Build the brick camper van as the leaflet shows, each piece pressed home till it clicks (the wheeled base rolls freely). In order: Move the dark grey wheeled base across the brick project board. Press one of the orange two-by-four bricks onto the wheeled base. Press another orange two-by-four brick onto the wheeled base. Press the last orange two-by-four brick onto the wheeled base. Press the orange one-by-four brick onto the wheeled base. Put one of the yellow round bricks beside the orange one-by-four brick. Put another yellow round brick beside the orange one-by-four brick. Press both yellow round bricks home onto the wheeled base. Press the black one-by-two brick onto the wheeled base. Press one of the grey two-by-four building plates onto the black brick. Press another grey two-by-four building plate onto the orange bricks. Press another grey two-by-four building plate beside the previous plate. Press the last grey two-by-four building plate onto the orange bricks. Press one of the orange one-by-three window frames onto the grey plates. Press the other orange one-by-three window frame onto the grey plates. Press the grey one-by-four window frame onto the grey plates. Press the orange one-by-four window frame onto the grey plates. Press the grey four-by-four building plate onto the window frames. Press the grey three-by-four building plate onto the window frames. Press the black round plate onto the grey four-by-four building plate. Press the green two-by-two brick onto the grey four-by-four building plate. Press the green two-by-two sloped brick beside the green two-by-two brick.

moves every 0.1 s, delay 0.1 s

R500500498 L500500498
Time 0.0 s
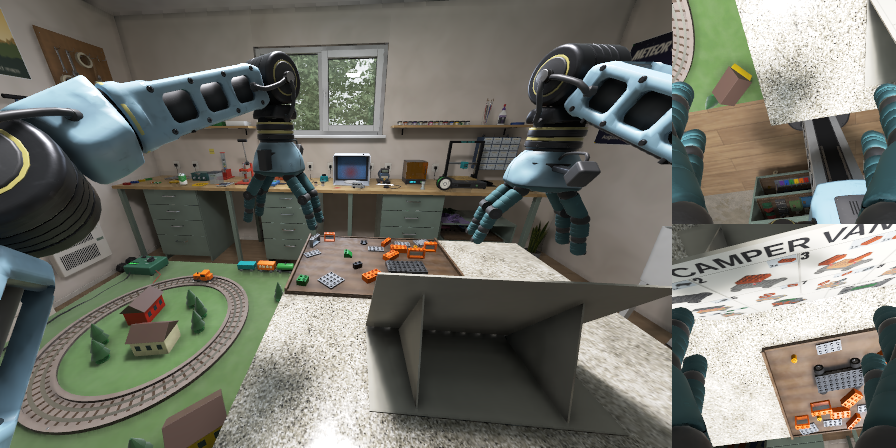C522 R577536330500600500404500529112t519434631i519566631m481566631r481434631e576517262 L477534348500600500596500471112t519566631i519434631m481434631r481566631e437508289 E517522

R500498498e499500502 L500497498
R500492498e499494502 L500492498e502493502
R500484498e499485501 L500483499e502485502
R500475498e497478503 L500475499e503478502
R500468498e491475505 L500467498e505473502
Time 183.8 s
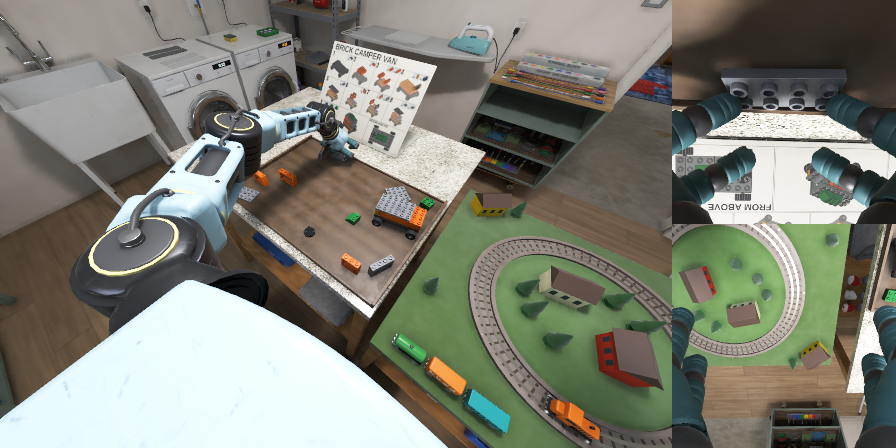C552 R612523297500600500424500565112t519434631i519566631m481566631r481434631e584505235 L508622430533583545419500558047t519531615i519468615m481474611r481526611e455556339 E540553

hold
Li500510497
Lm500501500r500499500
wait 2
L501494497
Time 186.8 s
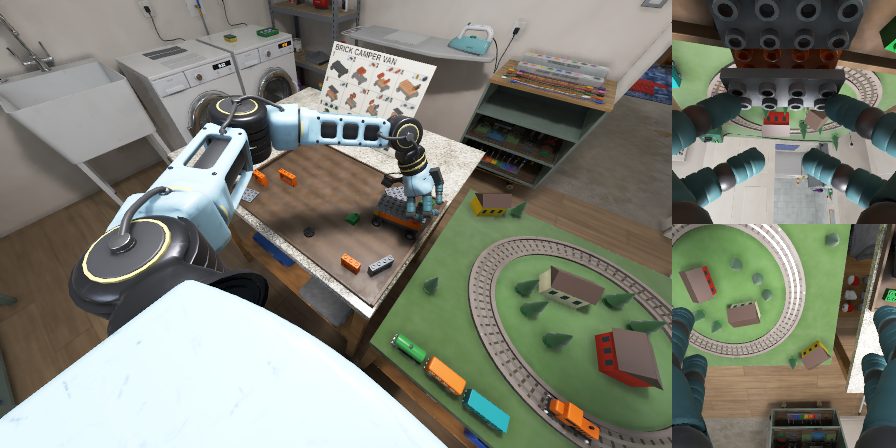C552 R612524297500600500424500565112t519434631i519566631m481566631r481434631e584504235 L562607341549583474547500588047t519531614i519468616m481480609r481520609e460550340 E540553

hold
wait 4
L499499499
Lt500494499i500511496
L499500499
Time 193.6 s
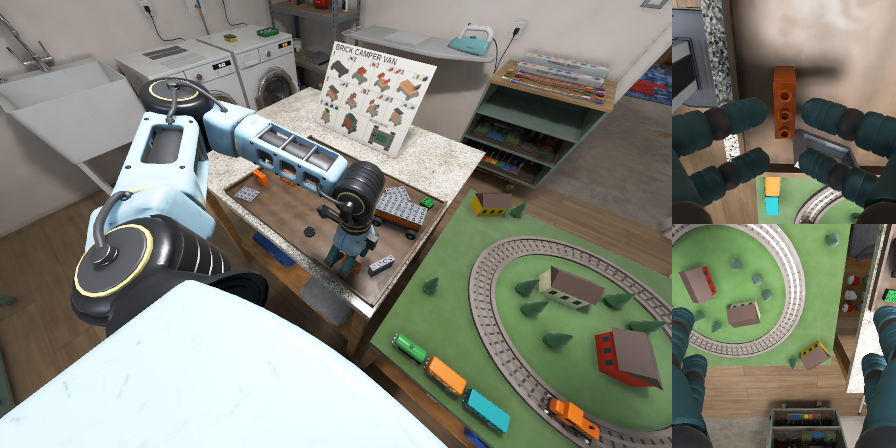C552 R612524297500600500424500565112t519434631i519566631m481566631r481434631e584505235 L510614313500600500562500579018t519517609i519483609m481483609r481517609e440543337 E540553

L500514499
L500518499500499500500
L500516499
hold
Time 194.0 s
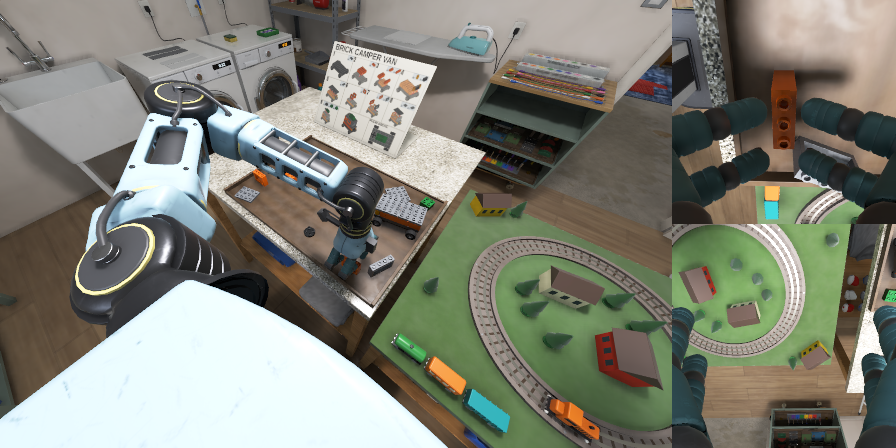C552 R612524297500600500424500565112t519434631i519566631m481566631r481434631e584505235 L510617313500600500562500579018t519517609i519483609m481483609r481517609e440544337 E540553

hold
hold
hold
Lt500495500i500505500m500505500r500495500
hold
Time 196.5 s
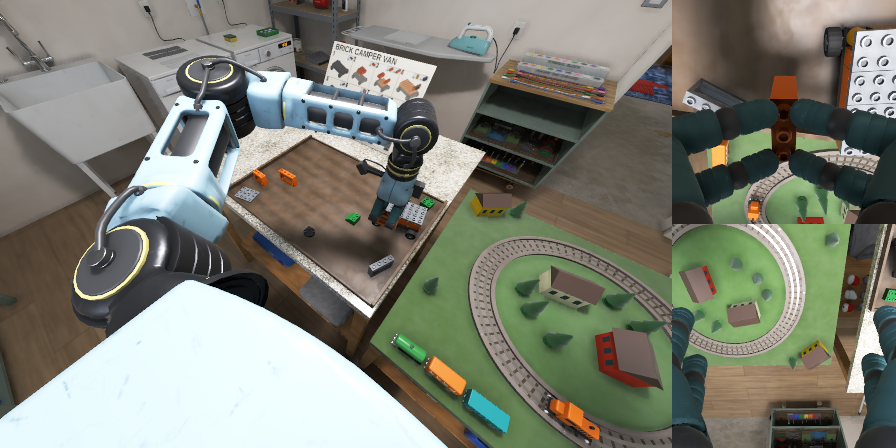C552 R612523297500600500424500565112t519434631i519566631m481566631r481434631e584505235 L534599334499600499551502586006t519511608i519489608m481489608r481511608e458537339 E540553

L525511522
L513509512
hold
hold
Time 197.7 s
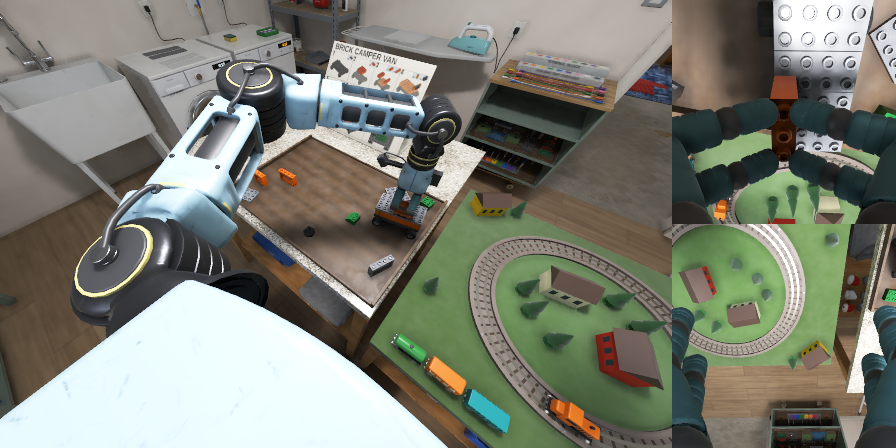C552 R612523297500600500424500565112t519434631i519566631m481566631r481434631e584505236 L545603344499600499546502589006t519511608i519489608m481489608r481511608e469538338 E540553

L500502499
L500503499
L500504499
L500506500
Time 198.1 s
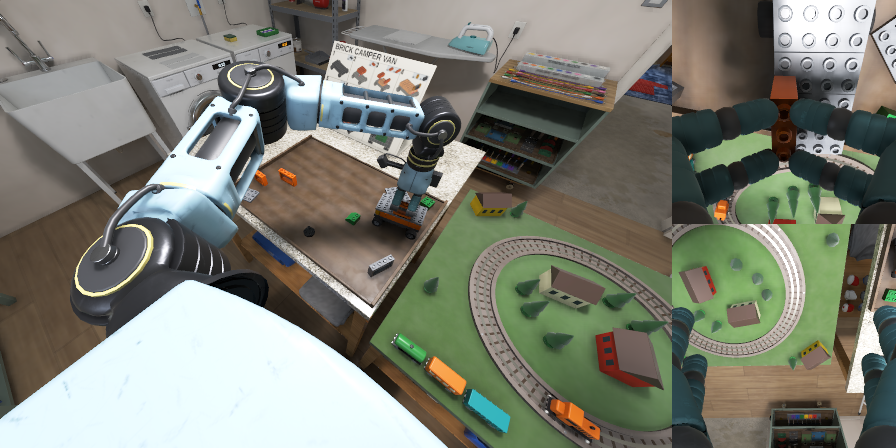C552 R612523297500600500424500565112t519434631i519566631m481566631r481434631e584505236 L545604344499600498546502589006t519511608i519489608m481489608r481511608e470538339 E540553

L500508500
L500509501
hold
hold
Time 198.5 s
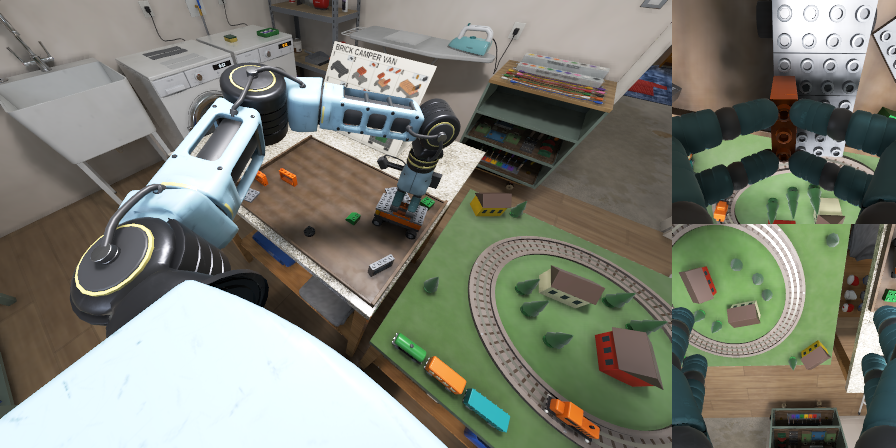C552 R612523297500600500424500565112t519434631i519566631m481566631r481434631e584505236 L545605344499600499546502589006t519511608i519489608m481489608r481511608e470539339 E540553

L499504500
L499502500
L499501500
hold
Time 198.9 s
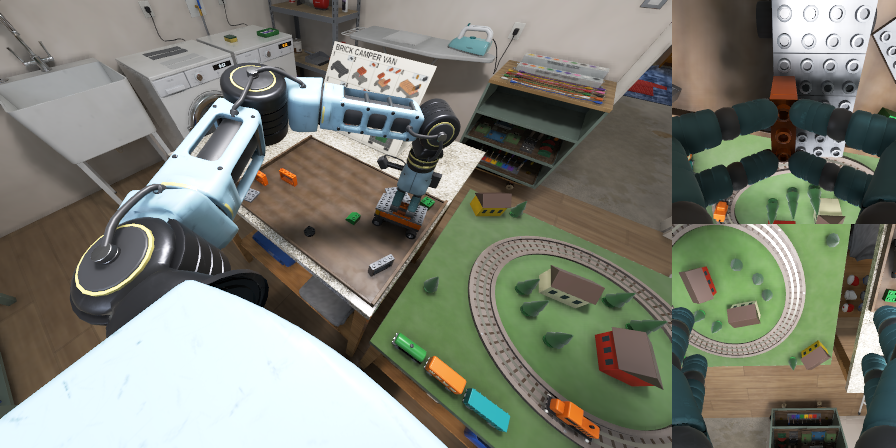C552 R612523297500600500424500565112t519434631i519566631m481566631r481434631e584505236 L545605344499600499546502589006t519511608i519489608m481489608r481511608e470539339 E540553

hold
hold
hold
Lt500497498i500505497m500505497r500496498
L499498499t500500499i500500499m500499500r500499500
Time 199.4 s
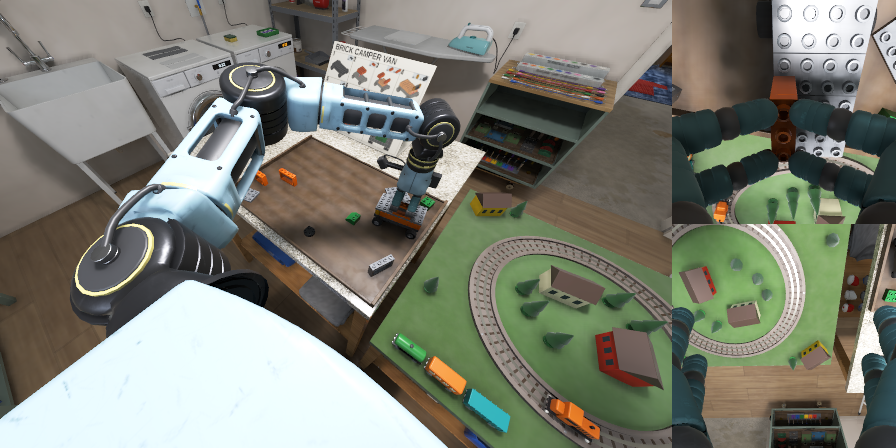C552 R612523297500600500424500565112t519434631i519566631m481566631r481434631e584505236 L545605344499600499546502589006t519511608i519489608m481489608r481511608e470539339 E540553

L498491500t500502500i500498500m500498500r500502500
L494483502t500505500i500495500m500495500r500505500
L475477510500501500500
L453476519501503500500t500504501i500496501m500496501r500504501
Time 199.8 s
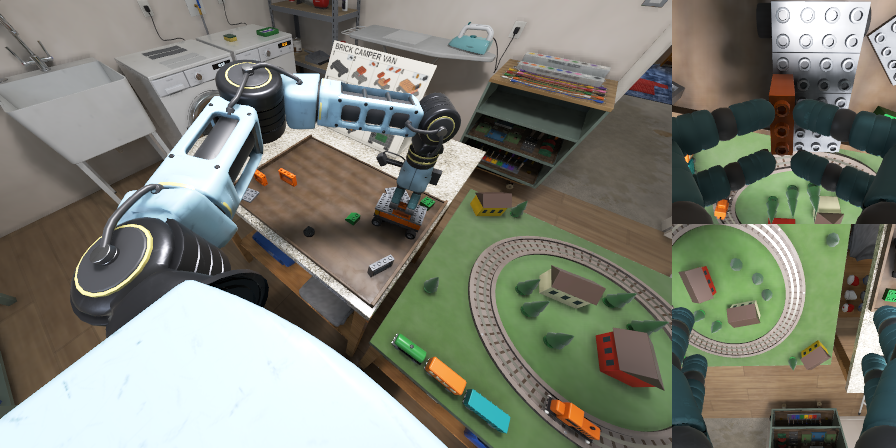C552 R612523297500600500424500565112t519434631i519566631m481566631r481434631e584505235 L544602344499600498546502589011t519514608i519486608m481486608r481513608e469538338 E540553

L436481526501504500500
L427487531500505500500r500502501
L424493532500505500500t500501501
L423497533500505501500e439507488
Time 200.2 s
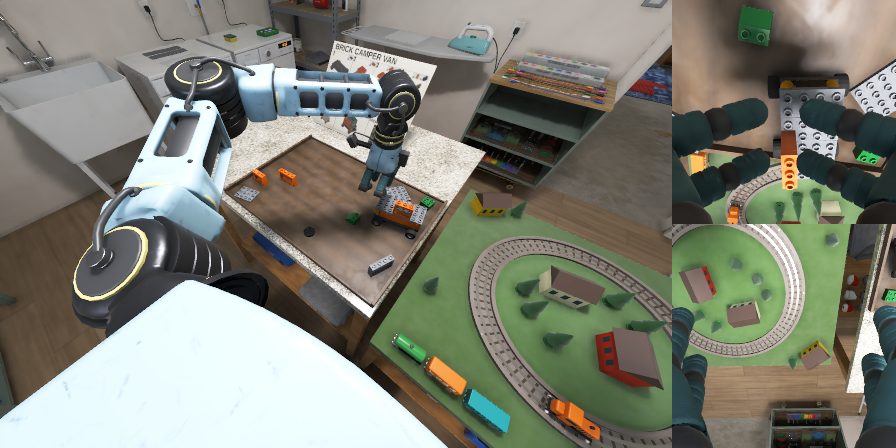C552 R612523297500600500424500565112t519434631i519566631m481566631r481434631e584505236 L525596353500600499550501587017t519516609i519483609m481483609r481516609e452537339 E540553

L424500532500505501500e442508484
L423501532500505501500
L423503532500505501500
L423505532501505501500
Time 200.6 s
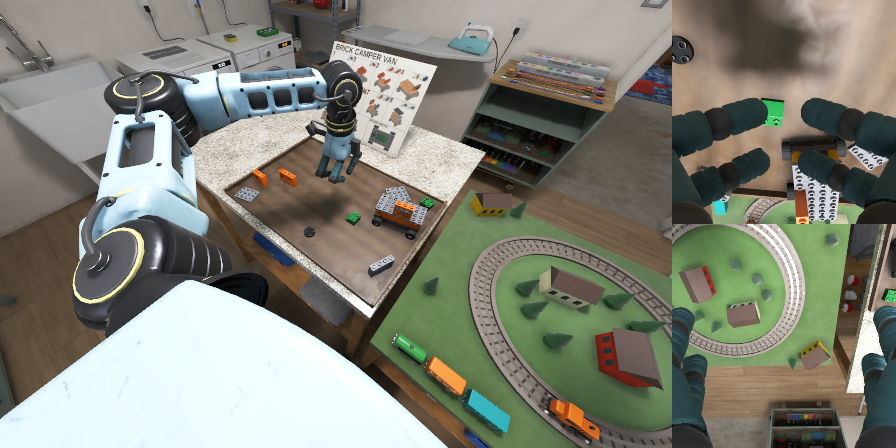C552 R612523297500600500424500565112t519434631i519566631m481566631r481434631e584505235 L501596364500600499555501584017t519517609i519483609m481483609r481517609e432540334 E540553

L423507533501504501500
L423508533501504501500
L423510532501505500500
L423512532501505500500
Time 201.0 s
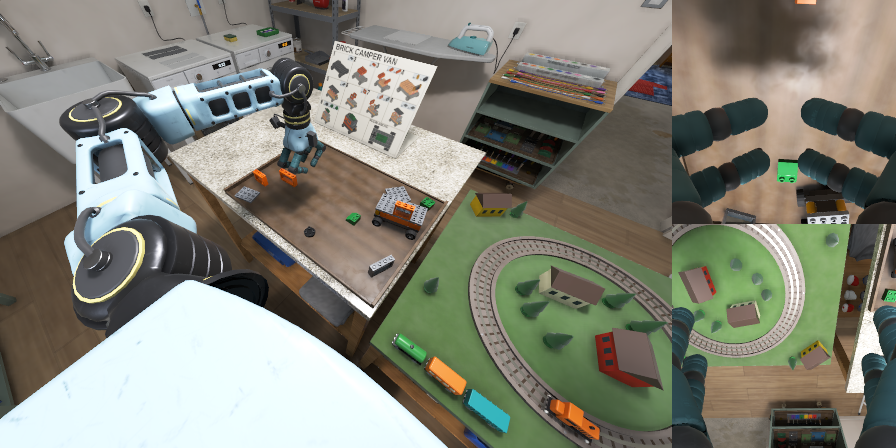C552 R612523297500600500424500565112t519434631i519566631m481566631r481434631e585505235 L476599375500600499559500581017t519517609i519483609m481483609r481517609e419545327 E540553

L424516532501505501500
L426519531501505501500
L432524529501504501500
L441528524501503501500
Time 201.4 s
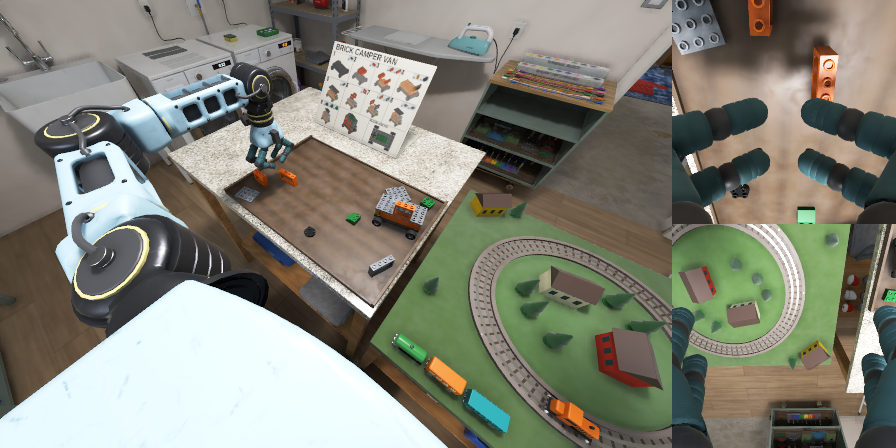C552 R612523297500600500424500565112t519434631i519566631m481566631r481434631e585505235 L453604386501600500563500577017t519517609i519483609m481483609r481517609e412548321 E540553

L458527517501502501500
L474523510
L487515504501501501500
L494507501
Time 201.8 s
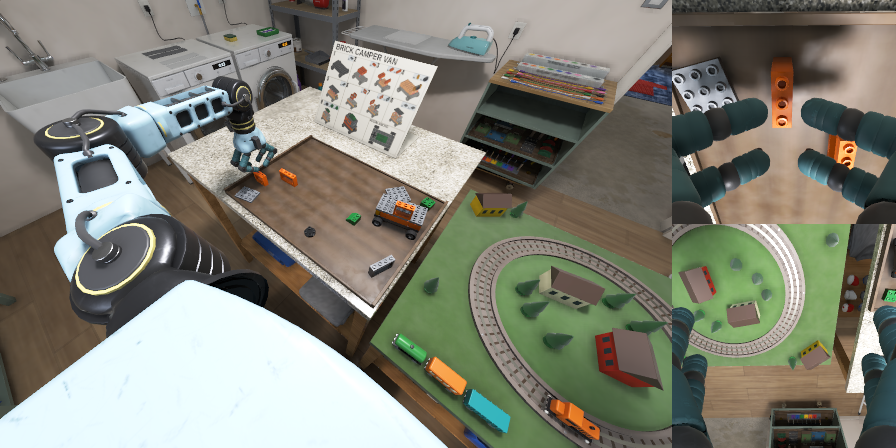C552 R613524297500600500424500565112t519434631i519566631m481566631r481434631e585505235 L440612391501600500565500576017t519517609i519483609m481483609r481517609e411549320 E540553

hold
hold
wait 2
L501505498
L501512498
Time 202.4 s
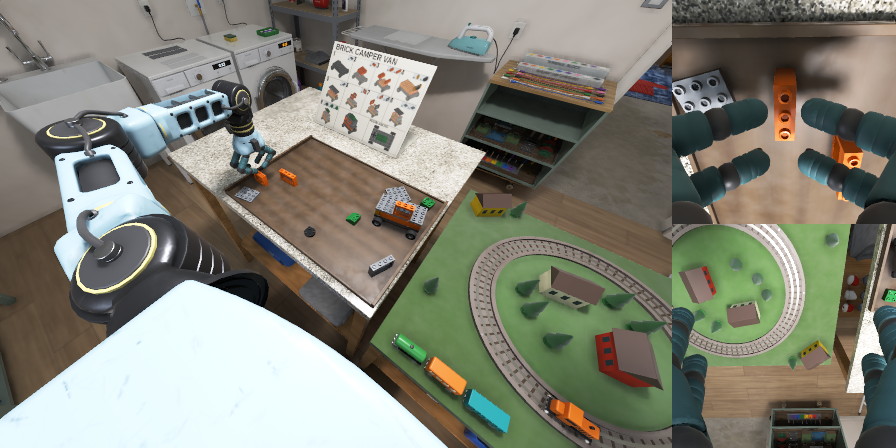C552 R613524297500600500424500565112t519434631i519566631m481566631r481434631e585505235 L439614392500600500565500576017t519517609i519483609m481483609r481517609e411549320 E540553

L501517498500499500500
L501517498
L501512498
hold
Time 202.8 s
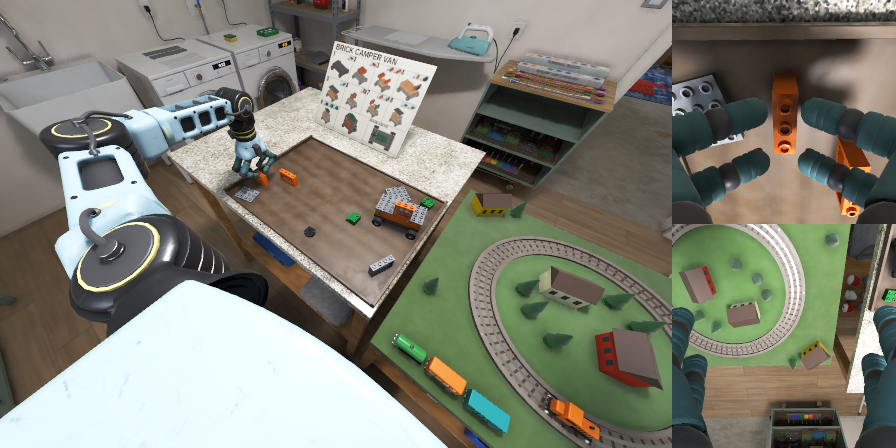C552 R613524297500600500424500565112t519434631i519566631m481566631r481434631e585505235 L439618392500600500565500576017t519517609i519483609m481483609r481517609e412549321 E540553

hold
hold
hold
Lt500495499i500505500m500505500r500495500
Lt500495499
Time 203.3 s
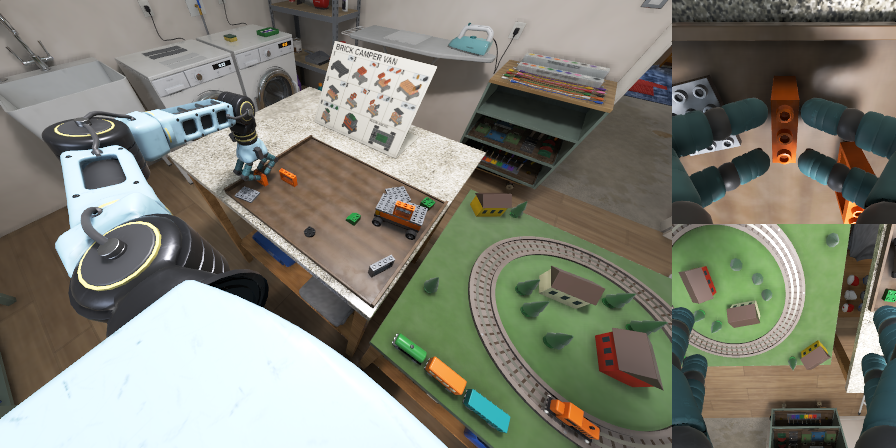C552 R613524297500600500424500565112t519434631i519566631m481566631r481434631e585505235 L439620391500600500565500576017t519517609i519483609m481483609r481517609e412549321 E540553

Lt500495500
Lt500499500i500500501m500505500r500495500
Lt500498499i500503498m500503498r500497498
Lt500498498i500504497m500503497r500497497
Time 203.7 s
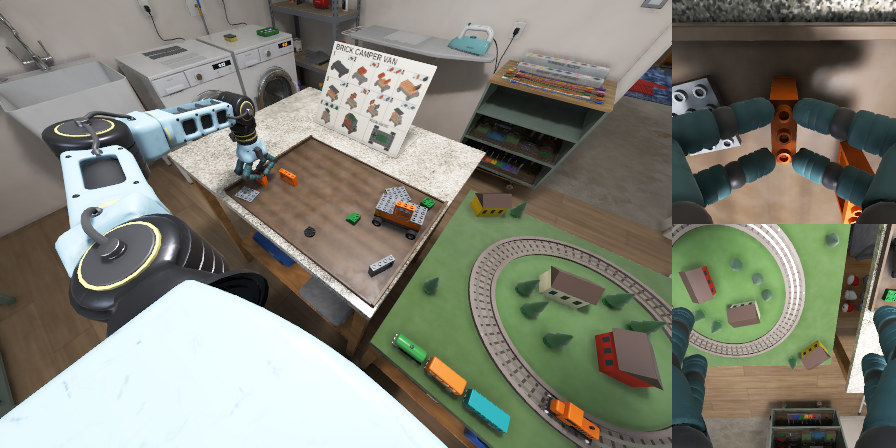C552 R613524297500600500424500565112t519434631i519566631m481566631r481434631e585505235 L439620392500600500565500576010t519513609i519487609m481488609r481513609e412549321 E540553

hold
Lt500498499i500504498m500503498r500497498
Lm500503499r500497499
Lt500498499m500504498r500496498
L501495498i500504498
L502486498t500497498i500505497m500505497r500495497
L512472495500499500500r500494497
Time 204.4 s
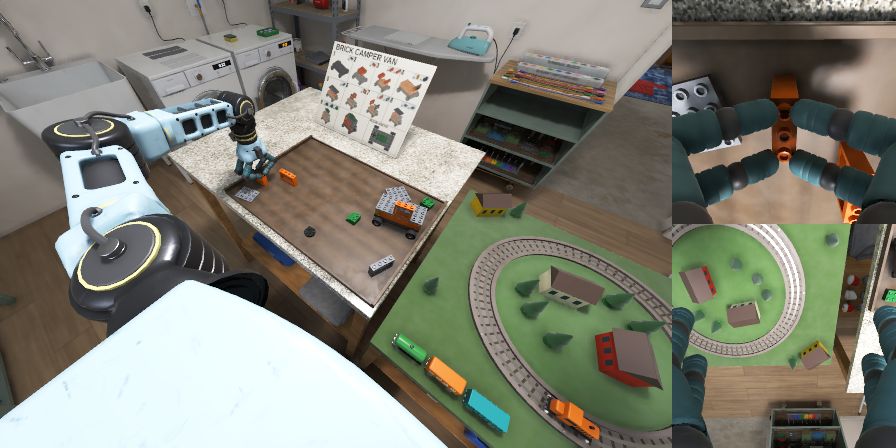C552 R612524297500600500424500565112t519434631i519566631m481566631r481434631e585505235 L439619391500600500565500576006t519511608i519489608m481489608r481511608e412549321 E540553

L528457489500498500500t500496498i500506496m500506496r500494496
L546451483500497500500i500507496m500507496r500493496
L560454478500497500500i500507495m500508495r500493495
L570462475500496500500t500495497i500508495r500492495
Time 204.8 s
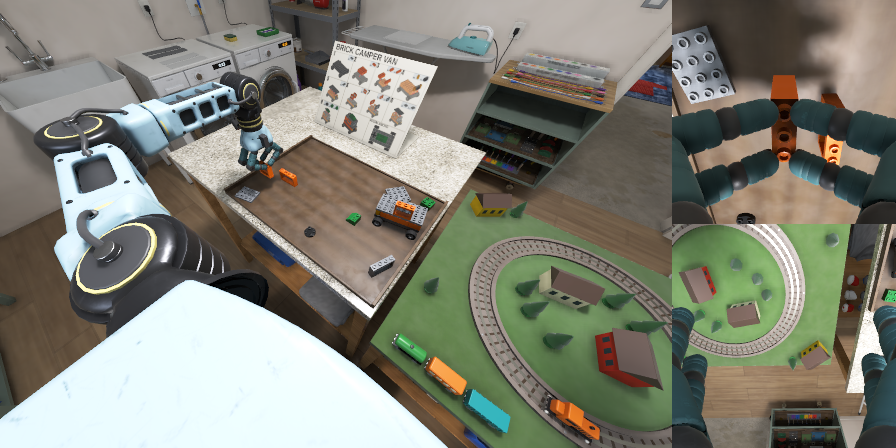C552 R613523297500600500424500565112t519434631i519566631m481566631r481434631e585505235 L449607388500600500563500578006t519511608i519489608m481489608r481511608e411548320 E540553

L576471473500496500500i500508494m500509494r500491494
L579478472499495500500t500494496i500509493m500509493r500491493
L580483471499495500500
L581487470499495499500e538488524
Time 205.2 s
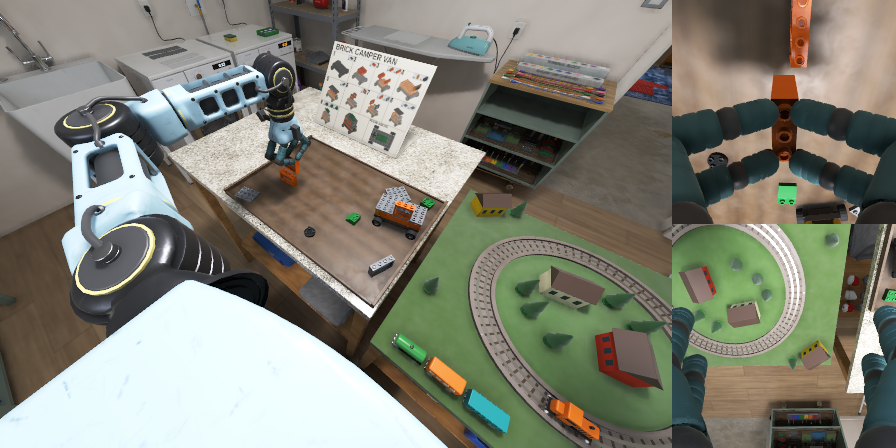C552 R612524297500600500424500565112t519434631i519566631m481566631r481434631e585505235 L472598381500600501559500581006t519511608i519489608m481489608r481511608e417546325 E540553

L582490470500496499500
L582493470500496499500
L582496471500495499500
L582499471499495499500
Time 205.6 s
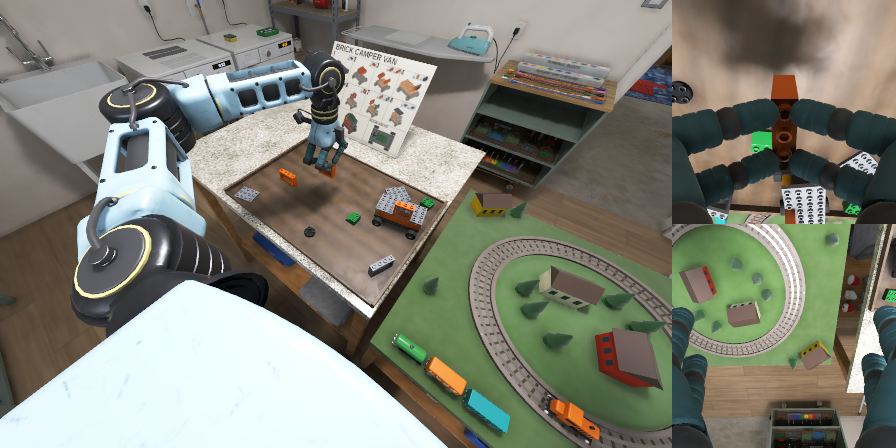C552 R612523297500600500424500565112t519434631i519566631m481566631r481434631e585505235 L498595372500600501555500583006t519511608i519489608m481489608r481511608e429543333 E540553

L582502470500495499500
L582504470500495499500
L582507470500495499500e571496507
L578511472500496499500
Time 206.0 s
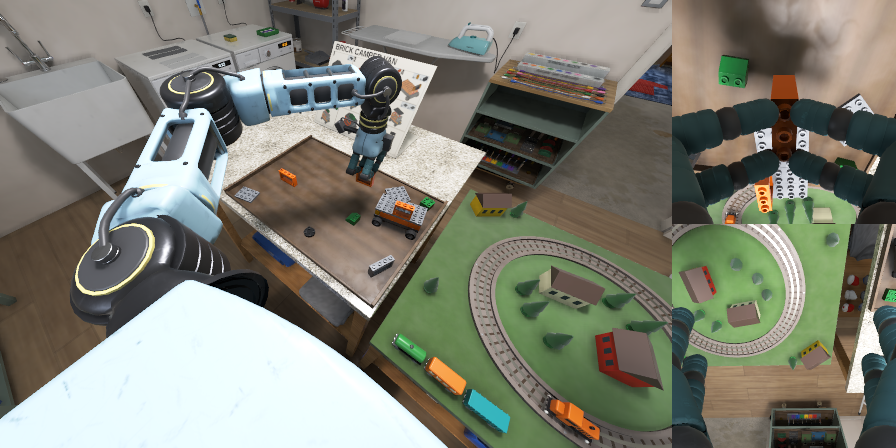C552 R612524297500600500424500565112t519434631i519566631m481566631r481434631e584505235 L524595363499600501550500586006t519511608i519489608m481489608r481511608e449541339 E540553

L572515474500496499500
L559517478500497499500
L541517484
L524514490
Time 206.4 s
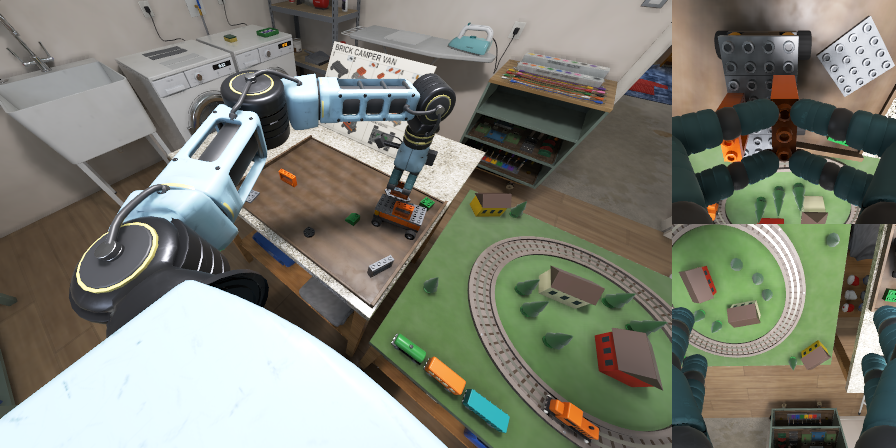C552 R612524297500600500424500565112t519434631i519566631m481566631r481434631e584504235 L546600356499600500547500588006t519511608i519489608m481489608r481511608e469541339 E540553

L511509495501499499500
hold
hold
hold
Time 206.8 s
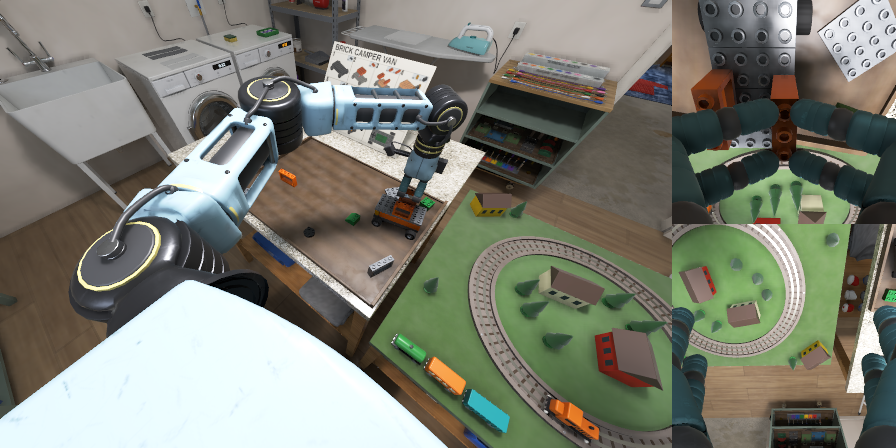C552 R612524297500600500424500565112t519434631i519566631m481566631r481434631e584504235 L550603354500600501546500589006t519511608i519489608m481489608r481511608e475543338 E540553

hold
L499500499500500499500
L498501500
hold
L498501500
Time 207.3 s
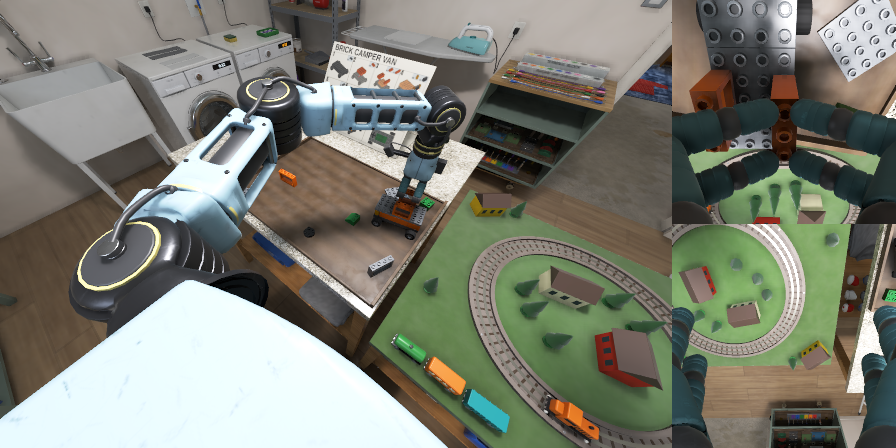C552 R612524297500600500424500565112t519434631i519566631m481566631r481434631e584504235 L550604354501600501546499589006t519511608i519489608m481489608r481511608e475543338 E540553

L499501499
hold
L500502499
L500503499
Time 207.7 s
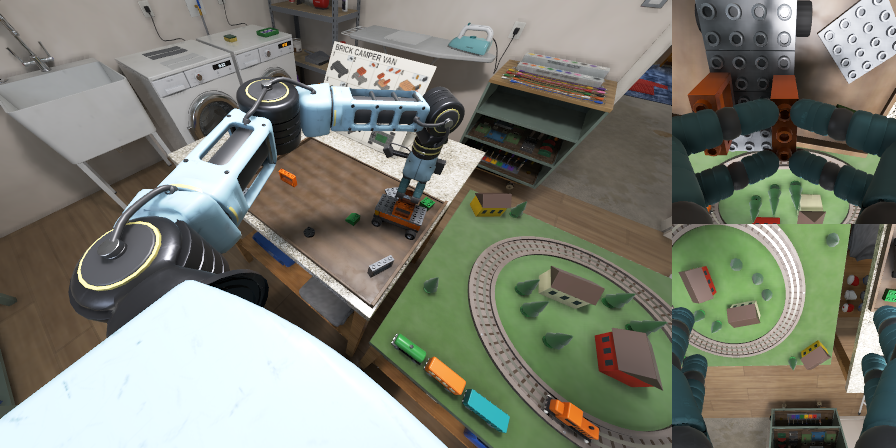C552 R612524297500600500424500565112t519434631i519566631m481566631r481434631e584504235 L550604354501600500546499589006t519511608i519489608m481489608r481511608e475543338 E540553

L500505499
L500506499
L500508500
L499509501
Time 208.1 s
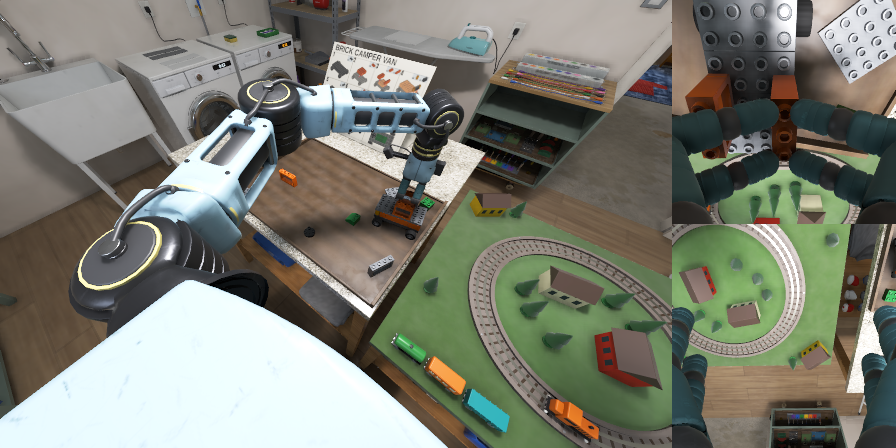C552 R612524297500600500424500565112t519434631i519566631m481566631r481434631e585504235 L551605354501600501546499589006t519511608i519489608m481489608r481511608e475544338 E540553

L499507501
hold
L499504500
L499502499
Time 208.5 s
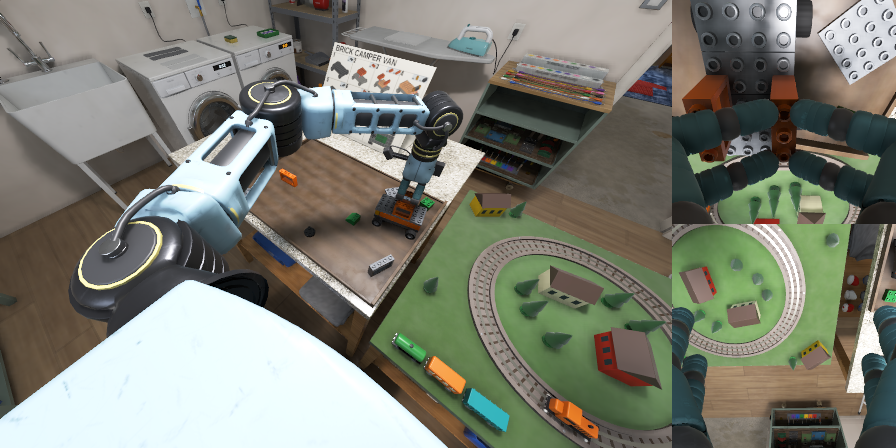C552 R612524297500600500424500565112t519434631i519566631m481566631r481434631e585505236 L551606355501600501546499589006t519511608i519489607m481489608r481511608e476544339 E540553

L499501499
hold
hold
hold
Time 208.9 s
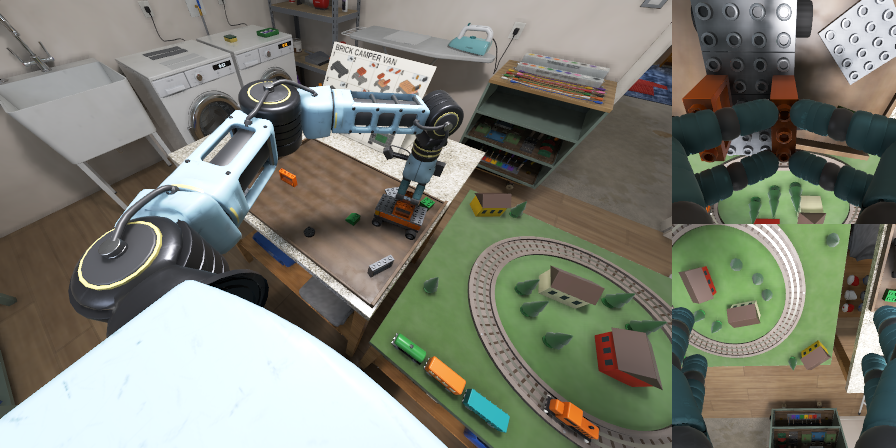C552 R612524297500600500424500565112t519434631i519566631m481566631r481434631e584505235 L550605354501600501546499589006t519511608i519489607m481489608r481511608e475544338 E540553

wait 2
L499500499t500497498i500505497m500506497r500495496
L499498499t500499500i500501500m500501500r500499500
L499490499t500502500i500498500m500498500r500502500
L498481497500499500500t500504500i500496500m500496500r500504500
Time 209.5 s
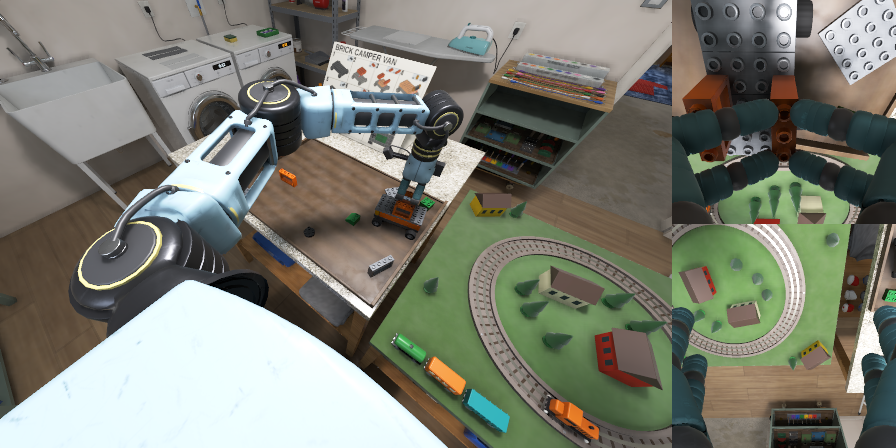C552 R612524297500600500424500565112t519434631i519566631m481566631r481434631e584504235 L550605354501600500546499589006t519511608i519489608m481489608r481511608e475544338 E540553

L492469485500491500500t500505500m500495500r500505500
L485464470500482500500t500504501i500496501m500496501r500504501
L477471454499472500500r500503501
L471484443499465500500i500498501m500498501
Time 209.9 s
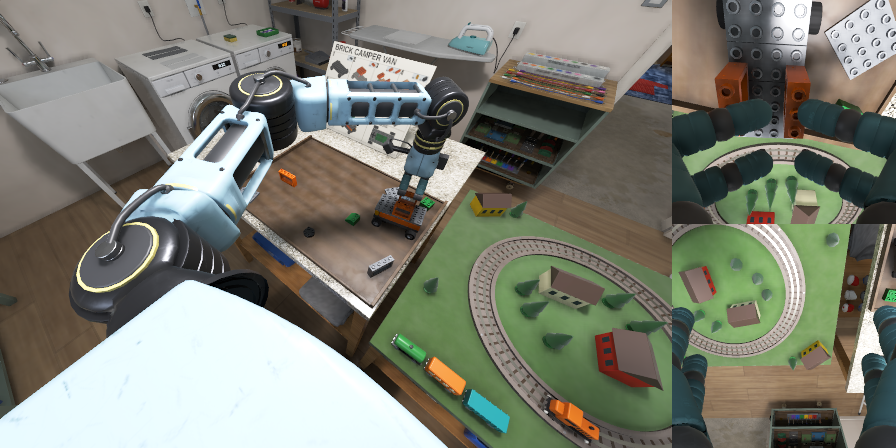C552 R612524297500600500424500565112t519434631i519566631m481566631r481434631e584504235 L548598351501600501539499592014t519515608i519485608m481485608r481515608e472540338 E540553

L468499438499461501500e473494502
L467509435499459501500e476496501
L468519436498460501500t500501500e480500501
L469528438498461501500
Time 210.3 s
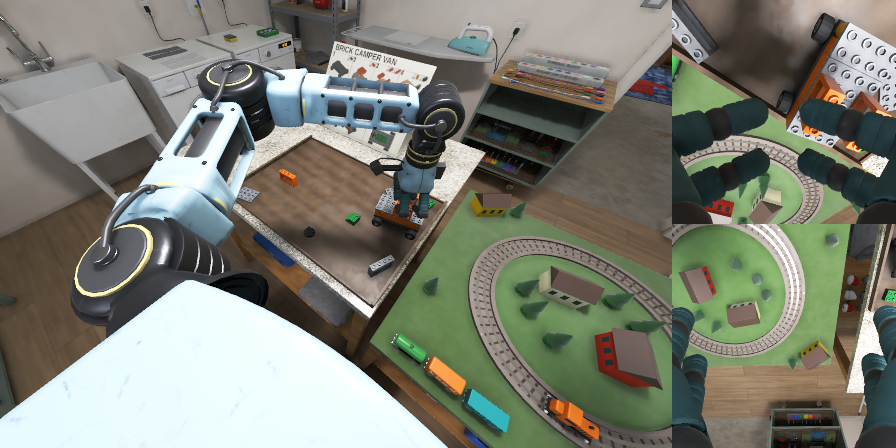C552 R612523297500600500424500565112t519434631i519566631m481566631r481434631e584505235 L540595333501600501500499600017t519516609i519484609m481483609r481517609e463537339 E540553

L473537446498466501500
L478543456498473501500
L485540470499482500500
L491531482499490500500
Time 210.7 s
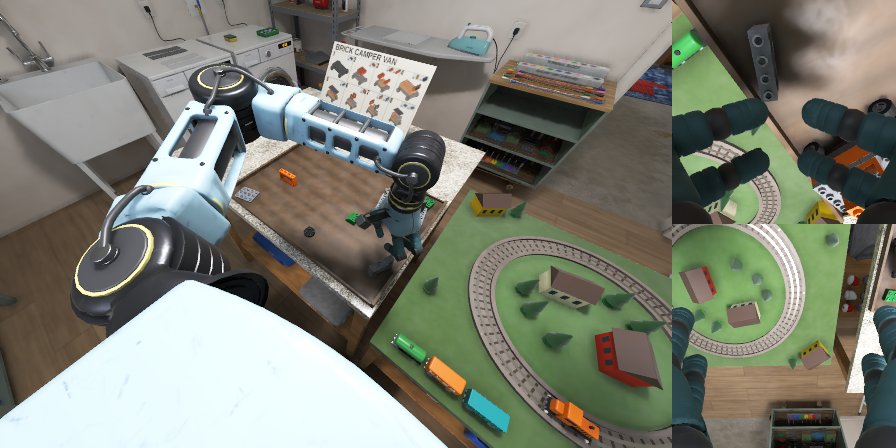C552 R612524297500600500424500565112t519434631i519566631m481566631r481434631e584505235 L531605315500600501462499592018t519517609i519484609m481483609r481517609e459540340 E540553

L496519491
hold
L499503498
hold
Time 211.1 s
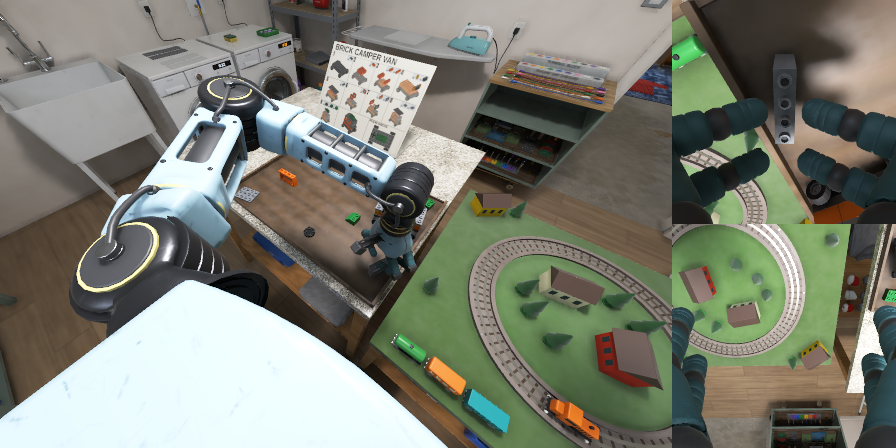C552 R612524297500600500424500565112t519434631i519566631m481566631r481434631e584505235 L529613311500600500454500589018t519517609i519484609m481483609r481517609e459543340 E540553

hold
L499506499
L499512500
L500517500500499500500
L500518500
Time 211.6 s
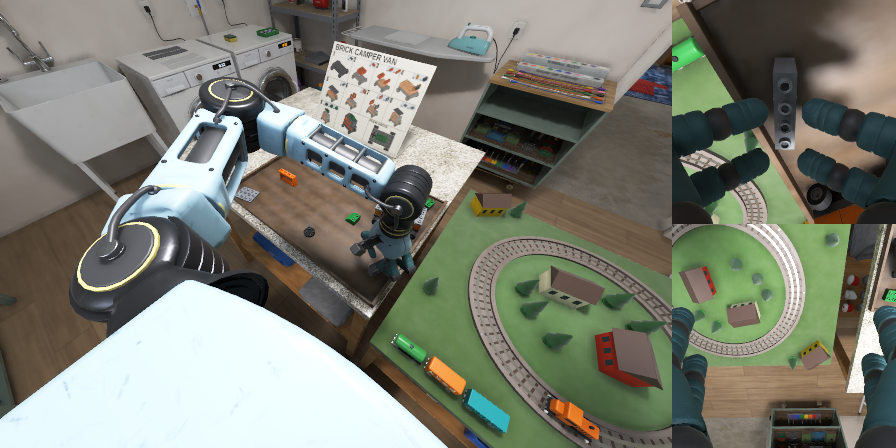C552 R612524297500600500424500565112t519434631i519566631m481566631r481434631e584505235 L529615311500600500454500589018t519517609i519484609m481483609r481517609e459544340 E540553

L500513499
hold
hold
hold
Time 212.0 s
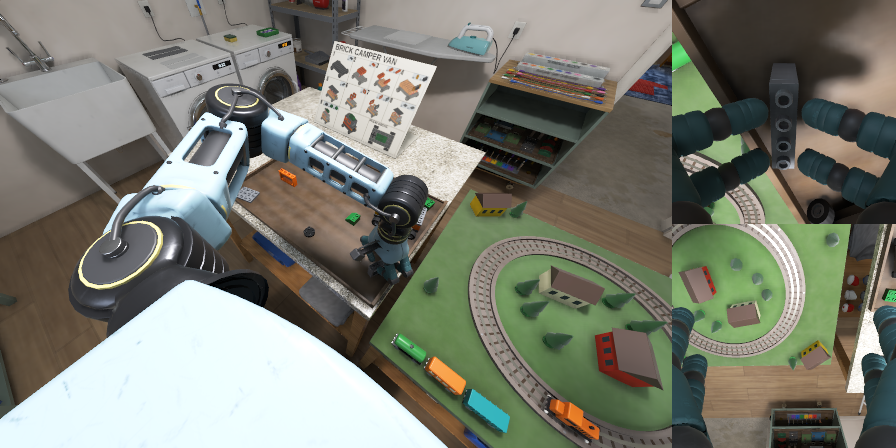C552 R612524297500600500424500565112t519434631i519566631m481566631r481434631e584505235 L529620311500600500453500588018t519517609i519484609m481483609r481517609e460546340 E540553

hold
Lt500495500i500504500m500505500r500495500
hold
Li500505500
Lt500495500i500505500m500505500r500495500
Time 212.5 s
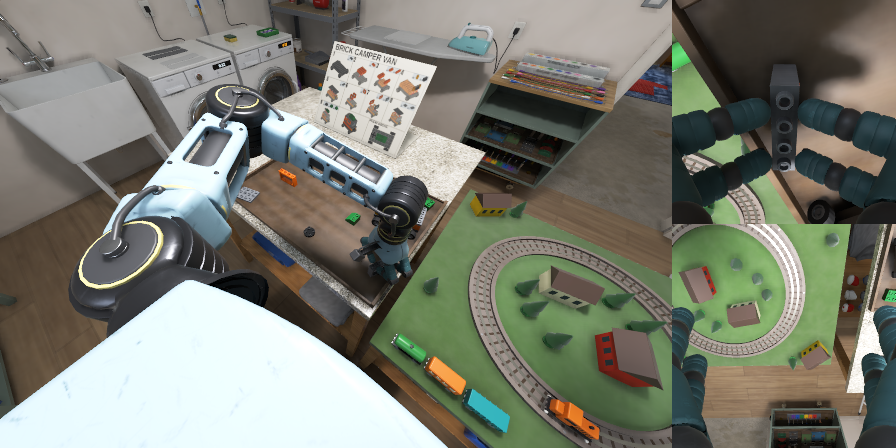C552 R612524297500600500424500565112t519434631i519566631m481566631r481434631e584505235 L529620311500600500453500588012t519514609i519486609m481486609r481514609e460546340 E540553

Lt500500501i500500501m500501500r500499500
Lt500498498i500503497m500504497r500496497
hold
Lt500497498i500504498m500504498r500496498
Lm500504498
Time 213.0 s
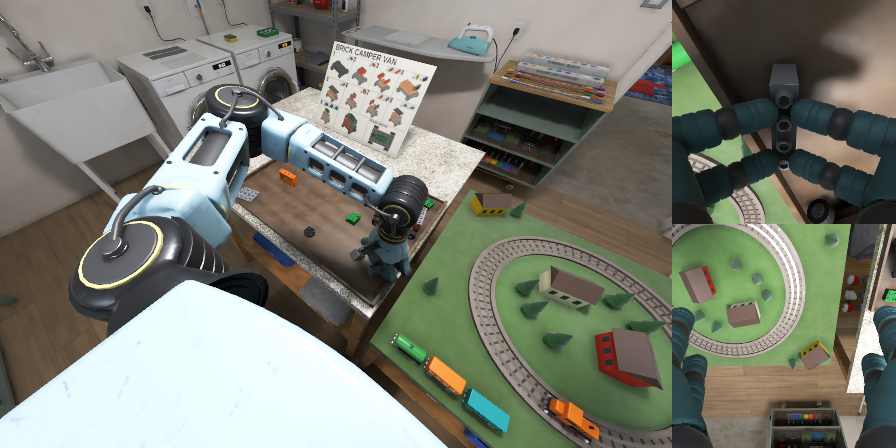C552 R612524297500600500424500565112t519434631i519566631m481566631r481434631e584505235 L529620311500600500453500588006t519511608i519489608m481489608r481511608e460546340 E540553

Lt500497499i500504498m500505498r500495498
L499496499i500505497m500506497r500494497
L499488499t500496498i500506497
L500472502500499500500i500507496m500507495r500493495
L501452506500497500500e495478498
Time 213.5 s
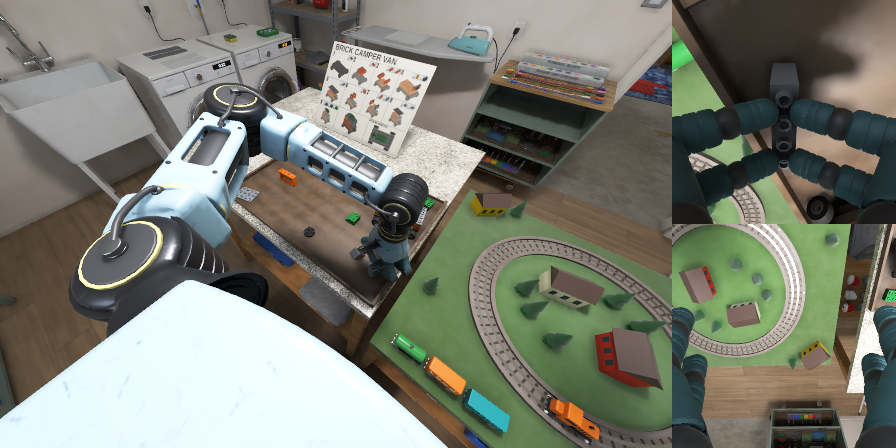C552 R612524297500600500424500565112t519434631i519566631m481566631r481434631e584505235 L529618311500600500453500588006t519511608i519489608m481489609r481511609e460546340 E540553

L503438514500494500500t500495496i500508494m500508494r500492494
L504433523500490500500
L506437535500486501500t500494496i500509494m500509493r500491493
L509446546500481501500
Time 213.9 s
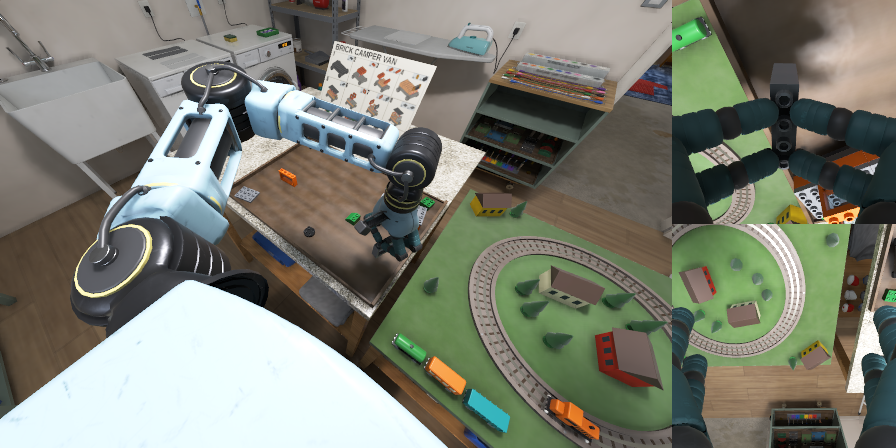C552 R612523297500600500424500565112t519434631i519566631m481566631r481434631e584505235 L530599317501600500447500585006t519511608i519489608m481489609r481511609e457539340 E540553

L511458556500477500500t500493495i500510492m500511492r500489492
L512473563500474500500
L512490566501473500500
L512509566501473500500
